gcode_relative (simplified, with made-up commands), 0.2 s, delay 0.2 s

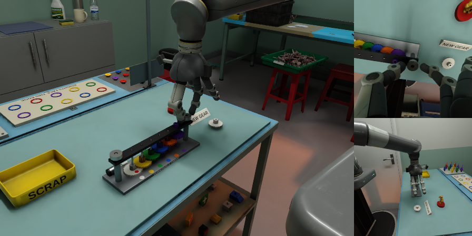R 571 -1 118, 0 0 -100, 29 -96 0, 34, tips 0 -30 176, 30 121 160, 0 28 178, -30 123 159. Base. Camera 34 471 493, 68 -55 -49, -62 -79 3

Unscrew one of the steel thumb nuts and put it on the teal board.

G91 G1 X0.1 Y-0.2 Z-0.9 A0.0 B0.0 C-21.3 S25.3
M100 (thumb) 0.0 4.9 0.1
M100 (middle) 0.0 -5.1 0.1
